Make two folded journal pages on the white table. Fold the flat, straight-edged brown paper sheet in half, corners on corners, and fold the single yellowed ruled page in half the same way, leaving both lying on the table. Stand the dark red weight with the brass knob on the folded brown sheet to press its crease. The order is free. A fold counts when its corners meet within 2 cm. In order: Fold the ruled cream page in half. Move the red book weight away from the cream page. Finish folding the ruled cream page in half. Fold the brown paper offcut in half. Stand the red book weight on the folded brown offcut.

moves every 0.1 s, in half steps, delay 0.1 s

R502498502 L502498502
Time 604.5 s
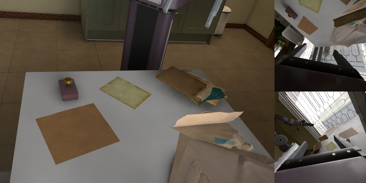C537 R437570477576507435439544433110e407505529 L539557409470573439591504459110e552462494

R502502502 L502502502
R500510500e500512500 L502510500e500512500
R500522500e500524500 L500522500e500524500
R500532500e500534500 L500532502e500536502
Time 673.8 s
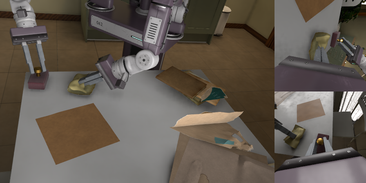C537 R431630427533577445415500448027e436539506 L466639432420558515443419511001e530543449

R500454500
R501444506 L498504502
R499440518498498500500 L488504502500496498500
R499448529498494498500 L474504500500494498500
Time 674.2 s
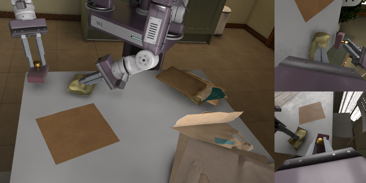C537 R431622428533577446415500448027e438535508 L466639432420558515443419511001e530543449

R499462529 L455504498500490498500
R498476525498496500500 L442504496500486500500
L440504494500486500500
L440504492498486500500
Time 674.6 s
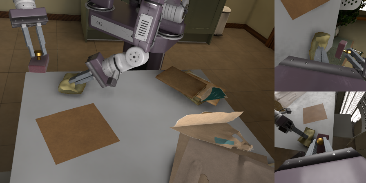C537 R431616433535577447417500445027e439530513 L456639431419558509442419506001e525543451

R500494502 L439504488500484500500
L441504488500484498500
L441504486500484498500
L443504488500486500500
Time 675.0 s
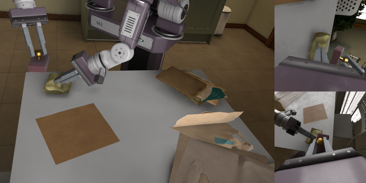C537 R431616433535577447417500445027e439530513 L444639428419559501441419500001e517544454

L454504490500488500500
L466504492500490500500
L481504495
hold
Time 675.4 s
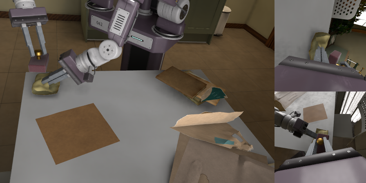C537 R431616433535577447417500445027e439530513 L435639425419558495442419496001e512546457

hold
L502504502500500498500
hold
R503494504
R515494514
R526496524
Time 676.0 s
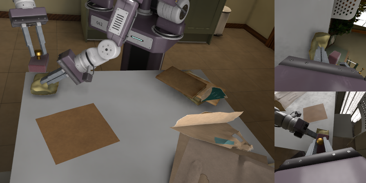C537 R431616433535577447417500445027e439530513 L434639425419558494442419496001e511546457

R542500533500500498500
R555504537
R569508533
R573518522
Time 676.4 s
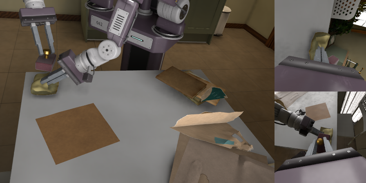C537 R438617439534576445416499446027e443525517 L434639425419558494442418496001e512546457

R557534510504494489500
R535544502507496484500
R514540498
R504526497501498496500
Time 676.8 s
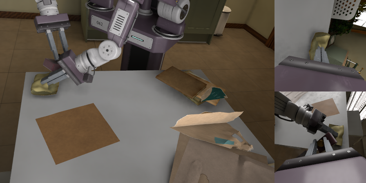C537 R449624442539576448417505445028e445526515 L435639425419558494442418496001e512546456

R502530500
R502538500
R502542500
R500492500502500498500 L500502498500500500500
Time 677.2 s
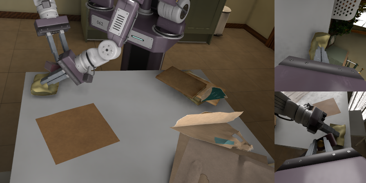C537 R449625442540575447417505445027e444527514 L434639424419558494442419495001e511547456

R498488498498500500500
hold
hold
R501494504 L501502504
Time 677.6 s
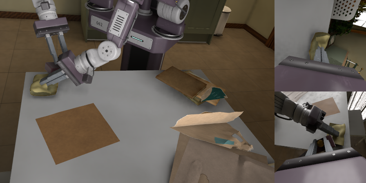C537 R448625441540575447417505445027e444527514 L434639424419558494442418495001e512547456

R501492504
R499484506 L501504504499500496500
R499476508 L501506504
R497470509504500497500
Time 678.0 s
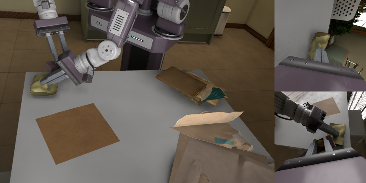C537 R448625442540575447417505445027e444527515 L434639424419558494442419496001e511546457

R497468505509500492500 L503506504502504498500
R496470499514498487500 L505506503502510498500
R497474494518498485500 L507506505500516498500
R497474492520500484500 L509506507500522498500
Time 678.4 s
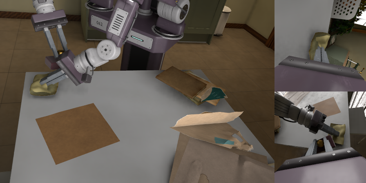C537 R448619443544576453418514445027e444526516 L434639424419559497441419497001e512547456

R503476493518496487500 L514506508502528498500
R520482497509486494500 L516506509502530498500
R536490498502476498500 L517506507500530498500
R544492496498474498500 L517506507500530498500
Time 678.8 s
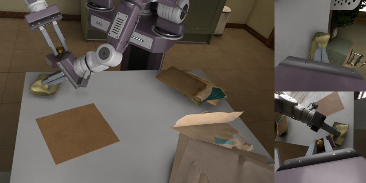C537 R449616441553578465422528444027e442530511 L436639425420559511442419508001e514550452

R541494493498478500500 L519506507500532498500
R539496489500484500500 L519506507500532498500
R536498488500488500500 L519506507500530498500
R534498488500490500500 L519506507500530498500
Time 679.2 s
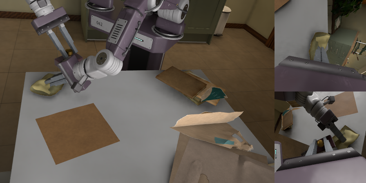C537 R458616439558577474433528432027e444533507 L439639426424559529445419521001e515557448

R536498488498490498500 L519506507500528498500
R536498486498490498500 L517506505500522498500
R532500488500492500500 L513506504500516498500
R525496492500494500500
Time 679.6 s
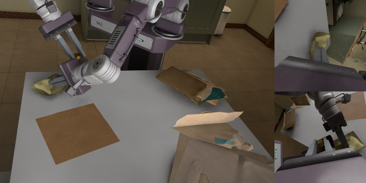C537 R466617436560577479438528426027e447535503 L442639427431559543450419531001e516565445

R515494495500496500500
R508494499
hold
hold
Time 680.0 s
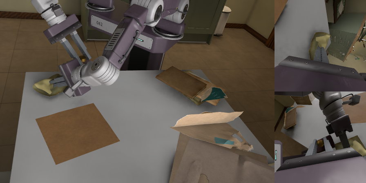C537 R470618434560577481441528424027e449537501 L443639427433559545451419532001e516567444

hold
R498500502495498497500
R500510500491496495500
R500520498489496494500
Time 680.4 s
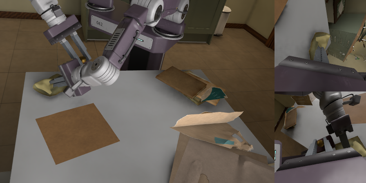C537 R470619434562576480442527423027e448537501 L443639427433559545451419532001e516567444

R497524496486496492500
R495528497490496492500
R491524495495498495500
R493512497
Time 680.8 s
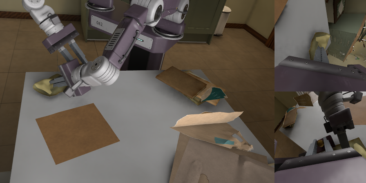C537 R469626433566571476445524420027e445541499 L443639427433559545451419532001e516567444

hold
hold
hold
R500494502500500498500
R498498502
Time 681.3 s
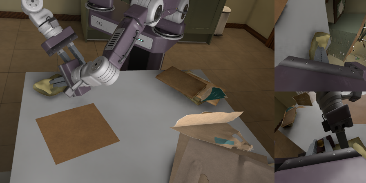C537 R469627433566571476445524420027e445543498 L443639427433559545451419532001e516567444

R498502502
R500504502
R501506504
R501506504
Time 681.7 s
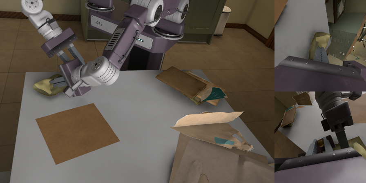C537 R469629432567570476445524420027e444544497 L443639427433559545451419532001e516567444

R499506504
R498506502
R498494502 L500498502500500500500
hold
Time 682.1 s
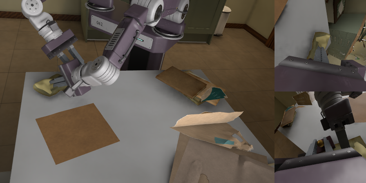C537 R469630433567570475445524420027e444545497 L443639427433559545451419532001e515567444

hold
hold
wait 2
R500498502
R500502502500502500500 L502498502
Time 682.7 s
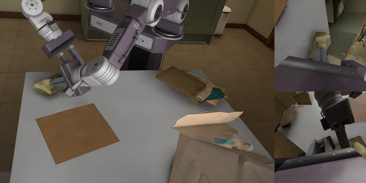C537 R469630433567570476445524420027e444545497 L443639426433559545451419532001e516567445

L502494502498498500500
L502490502498494500500
L500490500500486500500
L500494500500482500500
